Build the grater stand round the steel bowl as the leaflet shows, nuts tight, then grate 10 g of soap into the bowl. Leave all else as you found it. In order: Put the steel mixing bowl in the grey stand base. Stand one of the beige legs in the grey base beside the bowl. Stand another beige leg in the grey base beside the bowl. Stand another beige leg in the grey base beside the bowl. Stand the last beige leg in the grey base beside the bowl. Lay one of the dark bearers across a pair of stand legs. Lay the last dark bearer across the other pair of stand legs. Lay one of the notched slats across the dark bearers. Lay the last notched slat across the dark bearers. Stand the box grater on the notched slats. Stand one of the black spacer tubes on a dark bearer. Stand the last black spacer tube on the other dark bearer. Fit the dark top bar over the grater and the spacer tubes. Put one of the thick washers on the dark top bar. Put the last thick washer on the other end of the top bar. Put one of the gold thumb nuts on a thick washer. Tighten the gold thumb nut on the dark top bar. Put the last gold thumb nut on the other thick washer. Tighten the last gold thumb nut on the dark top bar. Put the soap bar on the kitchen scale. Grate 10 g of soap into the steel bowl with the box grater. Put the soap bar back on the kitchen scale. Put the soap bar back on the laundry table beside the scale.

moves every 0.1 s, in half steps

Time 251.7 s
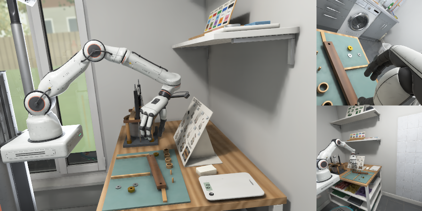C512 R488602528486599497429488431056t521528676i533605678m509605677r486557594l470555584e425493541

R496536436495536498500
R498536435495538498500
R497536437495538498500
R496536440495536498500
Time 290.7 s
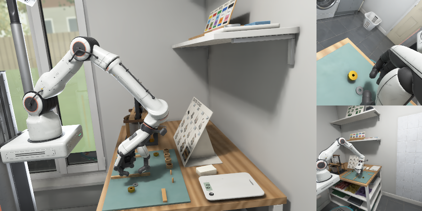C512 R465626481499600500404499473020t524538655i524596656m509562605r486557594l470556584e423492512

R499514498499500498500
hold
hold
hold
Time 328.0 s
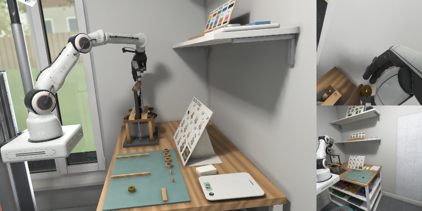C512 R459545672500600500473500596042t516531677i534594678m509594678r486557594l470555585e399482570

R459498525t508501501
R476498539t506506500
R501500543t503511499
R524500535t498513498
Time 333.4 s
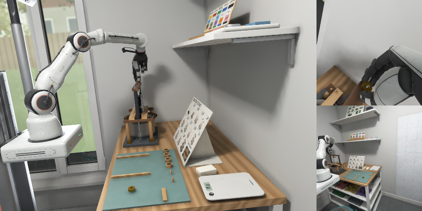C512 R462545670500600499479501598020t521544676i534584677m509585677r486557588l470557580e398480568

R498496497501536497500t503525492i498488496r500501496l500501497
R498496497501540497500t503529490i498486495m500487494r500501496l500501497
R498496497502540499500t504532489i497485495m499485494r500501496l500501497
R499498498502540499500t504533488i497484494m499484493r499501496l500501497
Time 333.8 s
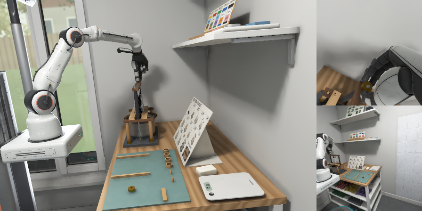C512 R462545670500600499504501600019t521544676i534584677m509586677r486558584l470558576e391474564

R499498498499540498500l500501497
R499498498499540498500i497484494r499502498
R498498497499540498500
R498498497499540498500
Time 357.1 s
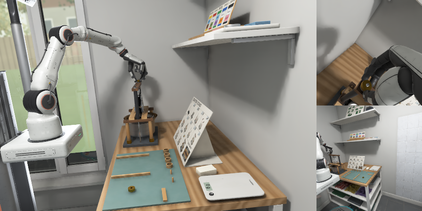C512 R462545669500600500599500513016t514548675i535586677m509585678r486561580l469560573e378471568

R497496499497532499500t515533487m499483492
hold
Rt518533487i495485495m498483492
hold
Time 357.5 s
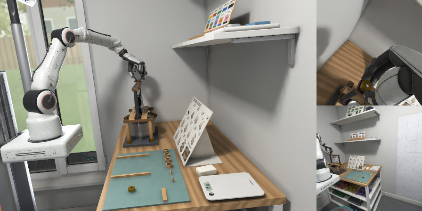C512 R462545669501600499600499505016t513549675i535586677m509585678r486561579l469560573e379473571

R498496497500504500500t519533487i495484495
R500496496500516500500
R500496496501530502500t521533487i496483494
R499496498501546502500
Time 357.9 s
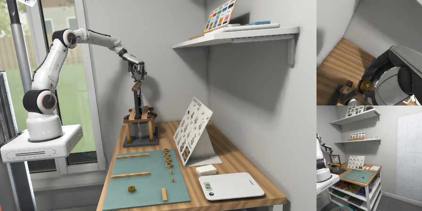C512 R462545670500600501600500491016t518548676i535586678m508585678r486561579l469560573e379474574

R498496497498554501500
R499498494498538501500
R499498494
hold
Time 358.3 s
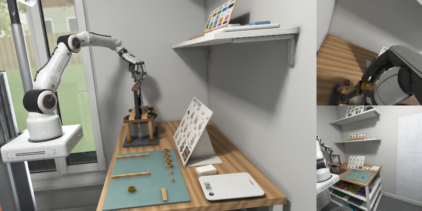C512 R462545670500600501596500471017t518548676i535586678m509587678r486561579l469560573e382480581

hold
Rt509518495i497491497m500490496
Rt499500500i500499500m500499500
R499498494t500499500i500501500m500501500
Rt500499500i500501500m500502500
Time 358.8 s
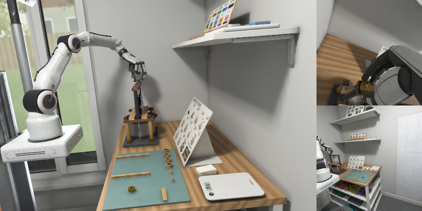C512 R462544669500600500595500470021t517545676i536587678m509587679r486561579l469560573e382481581

Rt500499500i500502500m500503500
Ri500503500m500503500
Rt502492500i499508500m500508500r500500504l501497503
Rt503492500r500498505l500498504
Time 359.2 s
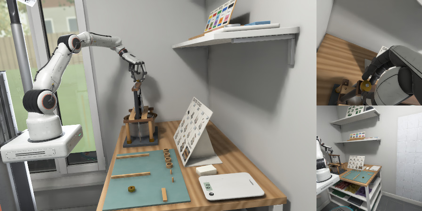C512 R462544669500600500595500469026t517544676i536590678m509591678r486561580l469559573e382481581

Rt503494500i499504500m500504500r500497510l501498508
Ri499501500l501499505
Rt501500500r500500505
R498496497r500500503l500500502
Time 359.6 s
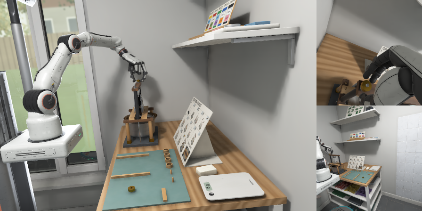C512 R462545669500600500595500469039t521536676i534596678m509596678r486558590l469556580e382481581

Rr500500503l500500502
Rl500500502
R499492498l501500502
R499484498
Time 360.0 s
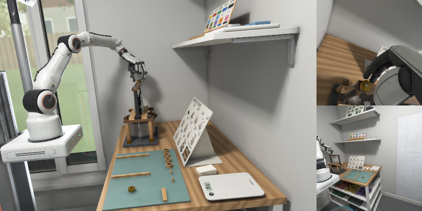C512 R462544669500600500595500469038t521537676i534596678m509596678r486558593l469556583e382481581

R499472498l501499502
R497460499
R497458499
R499466498r500500501
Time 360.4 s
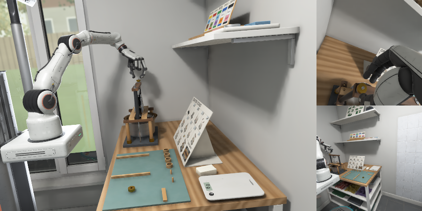C512 R462537670500600500595500469038t521537676i534596678m509596678r486558593l470555585e382481582

R498482497
R498492497
hold
hold
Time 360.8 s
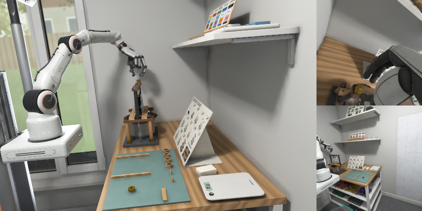C512 R462534670500600500595500469038t521537676i534596678m509596678r486557594l470555585e382482582

hold
R506500485498498501500t500497500i500503500m500503499
R515502469498496505500
R529504445499492510500m500502500
R539506423499488514500
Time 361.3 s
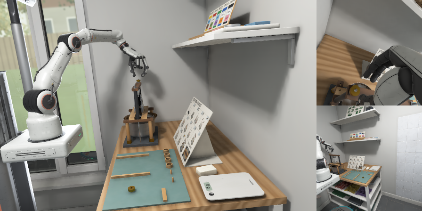C512 R464535665498600499596502472044t521534676i534599678m509599678r486557594l470555585e383479578

R544510407500486516500
R544512402499486514500
R541514401501486513500
R539516398502484512500
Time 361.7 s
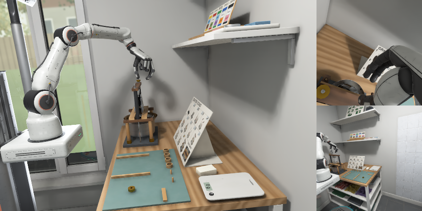C512 R474539643484599497597515483044t521534676i534599678m509599678r486557594l470555585e385471565

R536516397503484510500
R532516397504486507500
R528520398504486507500
R525522397504486507500
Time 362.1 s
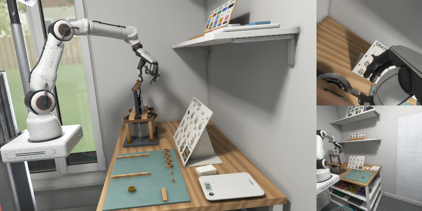C512 R481543621477597498597523496044t521534676i534599678m509599678r486557594l470555585e383466552

R522526396506488506500
R518530396506488506500
R510532398505488504500
R505534399504488503500
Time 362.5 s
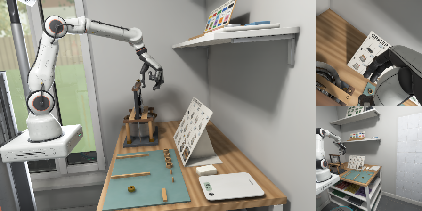C512 R484550599472596499596528507044t521534676i534599678m509599678r486557594l470555585e381463542

R502536398504488503500
R501536399504488503500
R498538398505488502500
R495542397504488500500
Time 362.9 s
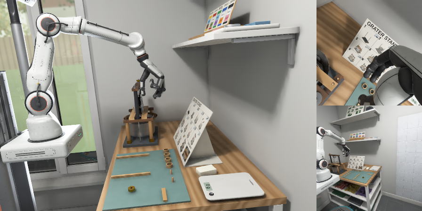C512 R484557580470595500594529516044t521534676i534599678m509599678r486557594l470555585e378461535

R492542399503490501500
R491542402503490501500
R489544403503490498500
R487544402503490498500
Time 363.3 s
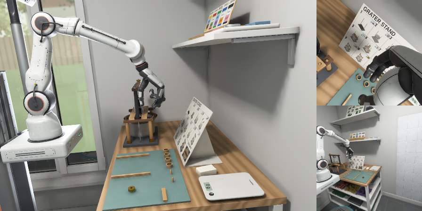C512 R482568556470595501592529526044t521534676i534599678m509599678r486557594l470555585e376461531

R486544400501492497500
R487546402501492497500
R484546406503492496500
R481546405503492496500
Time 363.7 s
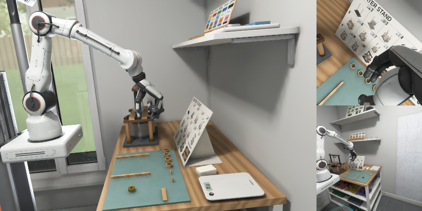C512 R479579535472596502591526533044t521534676i534599678m509599678r486557594l470555585e377461526

R481548405502492495500
R480548406500492496500
R480548406499492494500
R478550407501492493500
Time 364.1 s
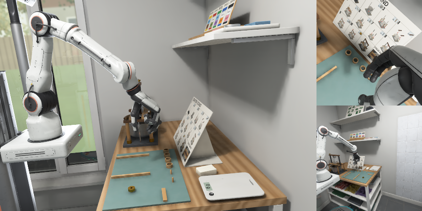C512 R475589515475597502590522539044t521534676i534599678m509599678r486557594l470555585e381462521

R477548410501492493500
R477548414501494493500
R475550415500494491500
R475548418499494489500
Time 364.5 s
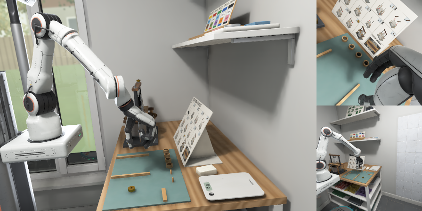C512 R471600496481598503589516543044t521534676i534599678m509599678r486557594l470555585e386465512

R473550419499494489500
R475550422499494489500
R475552427499494487500
R476550433499494487500
